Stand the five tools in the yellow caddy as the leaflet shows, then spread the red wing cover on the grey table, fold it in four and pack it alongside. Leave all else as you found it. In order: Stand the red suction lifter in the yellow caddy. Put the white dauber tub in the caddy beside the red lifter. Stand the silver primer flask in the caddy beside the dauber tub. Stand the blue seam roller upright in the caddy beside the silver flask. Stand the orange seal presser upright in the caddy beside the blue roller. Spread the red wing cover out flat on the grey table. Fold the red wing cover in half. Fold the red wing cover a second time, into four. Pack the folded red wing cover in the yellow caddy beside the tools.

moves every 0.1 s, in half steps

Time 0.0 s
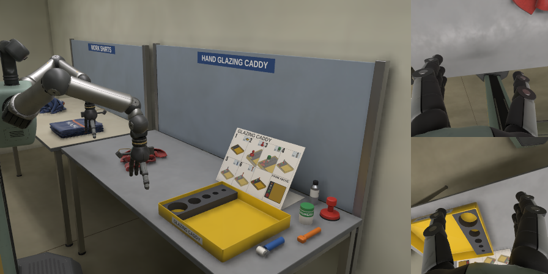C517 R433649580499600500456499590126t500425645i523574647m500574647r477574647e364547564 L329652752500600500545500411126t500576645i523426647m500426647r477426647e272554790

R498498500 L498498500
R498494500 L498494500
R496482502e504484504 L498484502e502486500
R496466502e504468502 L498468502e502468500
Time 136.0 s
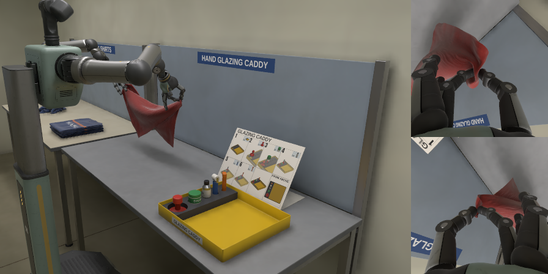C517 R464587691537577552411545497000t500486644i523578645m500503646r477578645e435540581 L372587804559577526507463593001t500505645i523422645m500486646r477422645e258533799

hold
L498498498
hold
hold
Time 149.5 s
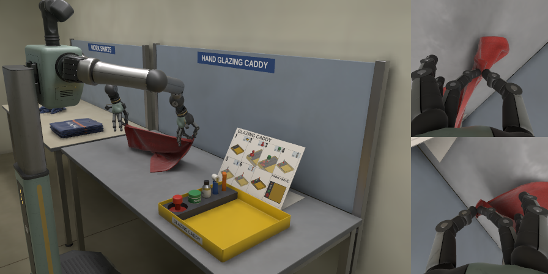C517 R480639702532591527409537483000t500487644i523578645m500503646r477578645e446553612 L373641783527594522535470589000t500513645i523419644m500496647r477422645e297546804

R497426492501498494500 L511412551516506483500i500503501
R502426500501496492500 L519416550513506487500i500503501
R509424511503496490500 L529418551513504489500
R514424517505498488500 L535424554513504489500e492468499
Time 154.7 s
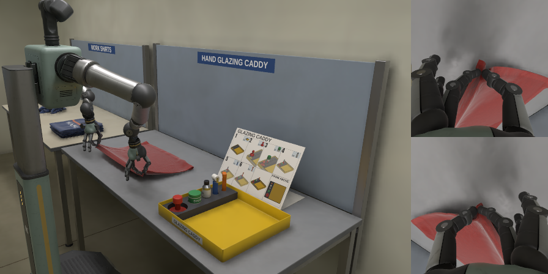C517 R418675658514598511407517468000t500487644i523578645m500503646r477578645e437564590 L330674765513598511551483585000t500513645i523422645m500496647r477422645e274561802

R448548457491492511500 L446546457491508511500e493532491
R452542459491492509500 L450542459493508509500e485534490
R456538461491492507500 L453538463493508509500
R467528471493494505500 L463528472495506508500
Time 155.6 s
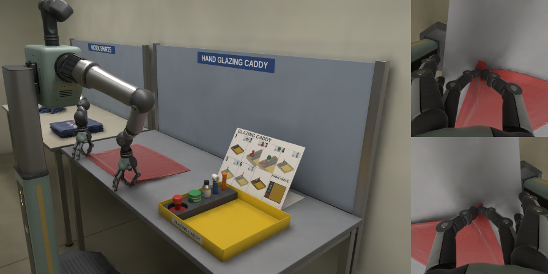C517 R405686647505600504409506460000t500487644i523578645m500503646r477578645e435570590 L317686755504600503558495581000t500513645i523422645m500496647r477422645e272569800

R497504494500502500500
R497504494500510500500
R497506494500520500500
R499506494500536502500
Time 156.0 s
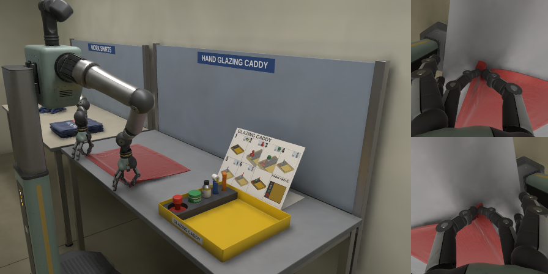C517 R405686647505600504405506470000t500487644i523578645m500503646r477578645e435570590 L316686755504600503558495581000t500513645i523422645m500496647r477422645e272569800

R499504492502552502500
R499504492502562502500
R499504492502566502500
R501504492502564502500e500502500
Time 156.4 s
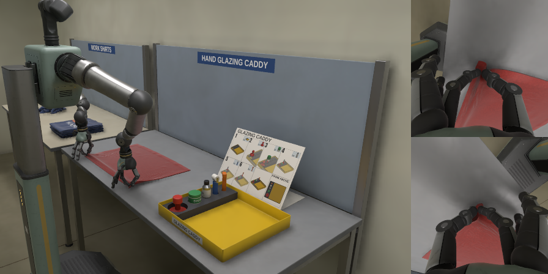C517 R404686646504600504400504509000t500487644i523578645m500503646r477578645e434571588 L316686755504600503558495581000t500513645i523422645m500496647r477422645e272569800

R503504492502560502500
R503504494500546502500
R501504494500530500500t500523488m500464473 Lm500538472
R503504494500516500500t500516492i500507497m500474482r500507497 Lt500481490i500493497m500527481r500493497
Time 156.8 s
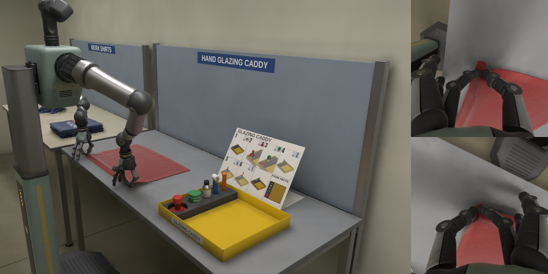C517 R404686646504600503410502543000t500487644i523578645m500503646r477578645e434571588 L317686754504600503558495581000t500513645i523422645m500496647r477422645e272569800

Rt500503498i500514492m500497495r500515491 Lt500496497i500486492m500505494r500485491
Rt500493501i500521487m500513500r500523485 Lt500506500i500481489m500488499r500477485
Rt500491501m500515500r500519487 Lt500509501m500485500r500482488
Rt500491502i500511492m500515501r500513490 Li500488492m500485501r500488491
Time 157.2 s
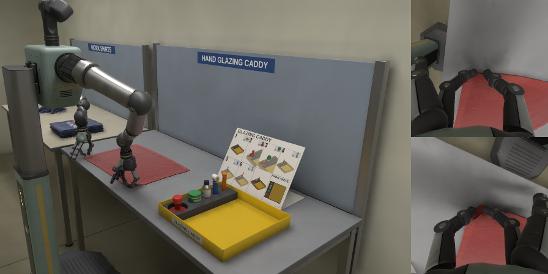C517 R405687646504600503410502544015t500482644i523597633m500515646r477600632e434571587 L316686755504600503558495581014t500517644i523404635m500486646r477400632e272569800

Rt500494501i500507494m500509501 Lt500506501i500492493m500492501r500495496
Rt500498501r500501499 Lt500502500
R498498498t500497500m500504501r500503497 L498498498t500502500m500499500r500497497
R498490498t500495500m500508501r500502498 L500490498t500505500i500496496m500496500r500498498
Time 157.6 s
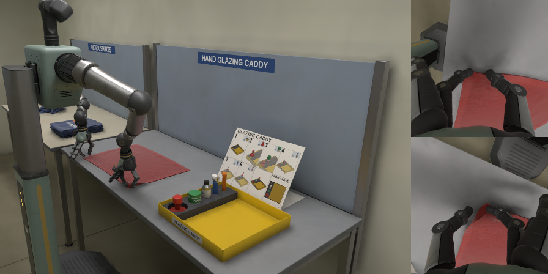C517 R405686645504600503410502544024t500478645i523602629m500520646r477600631e434571587 L316686755504600503558495581023t500521645i523401632m500480646r477398630e272569800

R498478500t500491500m500512500r500503497 L500480498t500508500i500496496m500492500r500499499
R498464502500492498500t500491500r500503497 L502464498t500510500m500490500r500498498
R498454504500482498500t500493500m500505500 L504450498502500498500t500508500
R499456508498468498500m500501500 L510442497
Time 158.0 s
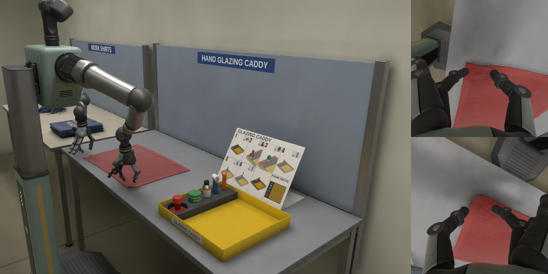C517 R405679646504600503407503538043t500470645i523603629m500531646r477600632e434568586 L317679754505600503558494581040t500529645i523401633m500472646r477399630e271565800

R499464510496452496500 L518440498504500498500i500496496
R499470512496440496500 L518450498
R499472514498434496500e511486515 L514466497502502498500
R499474514498436496500e511486515 L506484499
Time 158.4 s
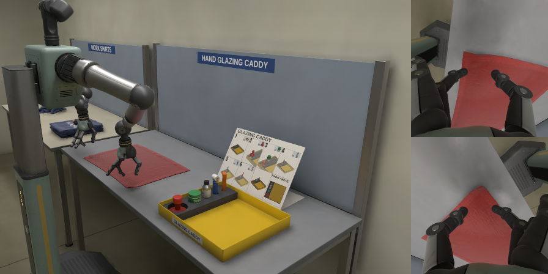C517 R405671649506600505401507489045t500468645i523603629m500531647r477600631e436565588 L321667754507600506559492581044t500532645i523402633m500470646r477399630e273562801

R497478512496440496500 Li500496496
R495484508498454496500
R497488506498470498500
R500494502498486500500
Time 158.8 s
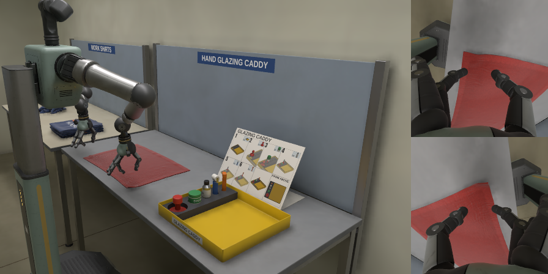C517 R405668651507600505409508460045t500468645i523603629m500531647r477600631e437564590 L321667754507600506559492580044t500532645i523402633m500470646r477399630e273562802

Li500496496
hold
R498498498
hold
Li500496496
Li500494494
R500500500
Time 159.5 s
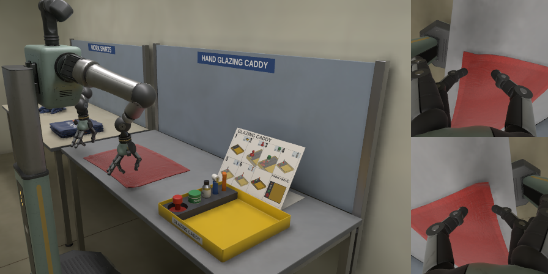C517 R405668651507600505409508459045t500468645i523603629m500531647r477600631e437564590 L321667754507600506559492580044t500532645i523402633m500470646r477399630e273562802

hold
Li500496496
hold
hold
R497512494500494502500t500502500m500498500r500502498 L497512488498502502500t500498500i500496497m500502500r500499499
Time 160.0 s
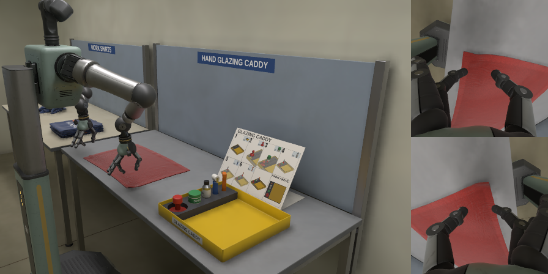C517 R405669651506600505409508459045t500468645i523603629m500531647r477600631e437564590 L321668754506600505559492580044t500532645i523401633m500470646r477399630e273562802

R493528489495486506500t500505499i500498502m500493499r500501499 L496526478495506506500t500494499i500498498m500507499r500501500
R491544485493480507500t500501500i500500501m500498500r500503498 L497542470495508508500t500498500i500496497m500502500r500499499e546526499
R493554485493480507500r500504496 L497552468493508507500t500500499m500499500r500497497
R495552489495486506500r500503497 L496552476495506506500t500502500m500497501r500497498
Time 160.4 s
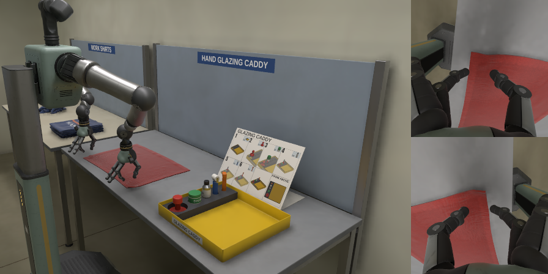C517 R403679648501600500415501447040t500470645i523602630m500528646r477601630e437568591 L321678748501600501564499577039t500529645i523398630m500472646r477401632e281567801

R496542496 L495544485498504504500r500496496
R496536498500498500500i500501499 L497540494
R496534498i500502498 L498536498r500498498
R498524498 L498526500
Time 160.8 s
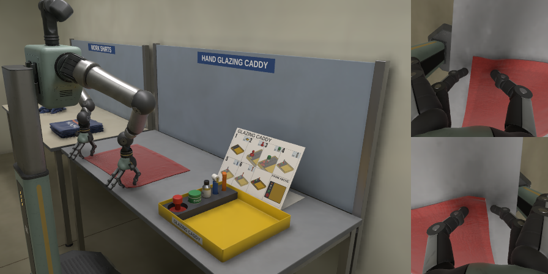C517 R403687648500600500416500445041t500470645i523601631m500528647r477602629e436572593 L320686746500600500564500577042t500530645i523398630m500471647r477397629e284573799

R500514500 L500516500
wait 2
Rt500498501
Rt500497501m500501500 L498502500
hold
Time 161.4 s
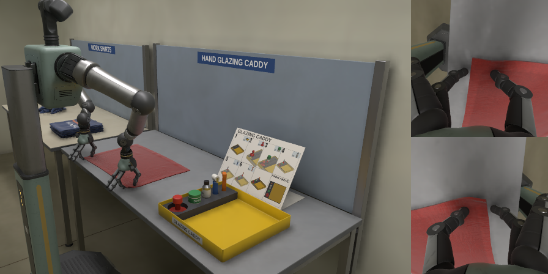C517 R403688648501600501416501445040t500471644i523601631m500528646r477602629e436572593 L321688747500600500564499577041t500530644i523398630m500471647r477397629e284574799

L498504498t500502501
Rt500500501i500502498m500498500 Lt500499501m500503500
Rt500504501m500495500 Lt500496501m500505500
Lm500505500
Rm500495500 Lt500495500m500505500
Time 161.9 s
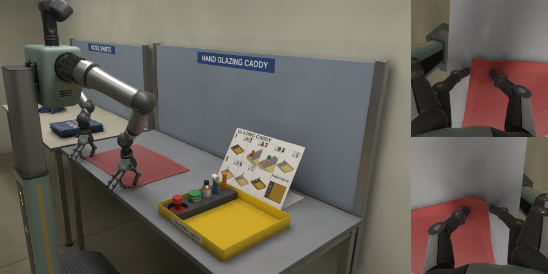C517 R404688648501600501416502445034t500473645i523600632m500525646r477602629e436572593 L321688747501600501564499577035t500528645i523398630m500475647r477397629e284574799

Rt500504500m500495500 Lt500495500m500505500
Rt500505500m500495500 L496504498t500495500m500505500
Rm500495500 Lm500505500
Rt500499500m500495500 Lt500495500m500505500
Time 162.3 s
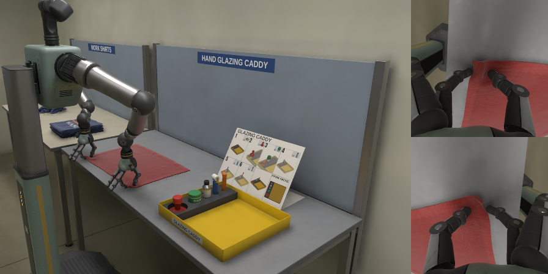C517 R404688648501600501416502445027t500475645i523600632m500519646r477602629e436572593 L321688747501600501564499577027t500525645i523398630m500480647r477397629e284574799

Rm500495500 Lm500505500
Rt500498500m500495500 Lt500496500m500505500
Rm500495500 Lt500496500m500506500
Rm500495500 Lm500506500
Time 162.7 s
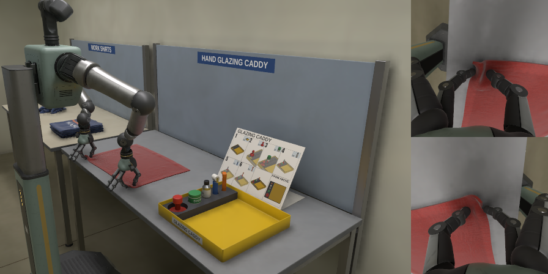C517 R403688648501600501416501445023t500474644i523600632m500514647r477602629e436572593 L321688747501600501564499577018t500521644i523398630m500486647r477397629e284574799

Rm500495500 Lt500496501m500506500
Rt500499501m500495500 Lm500506500
Rm500495500 Lt500496501m500506500
Rm500495500 Lt500501500m500506500
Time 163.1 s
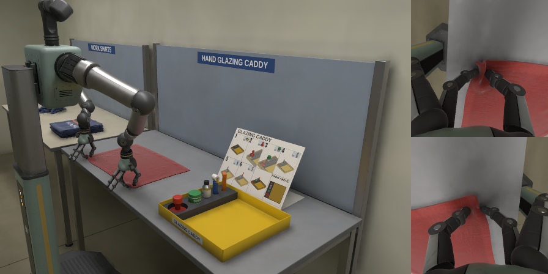C517 R403688648501600501416501445018t500474644i523600632m500510647r477602629e436572593 L321688747501600501564499577010t500519645i523398630m500491647r477397629e284574799

Rm500495500 Lm500506500
Rm500495500 Lm500506500
Rm500495500 Lt500494499m500509496r500501501
Rm500494500 Lt500483494i500504503m500522486r500505504
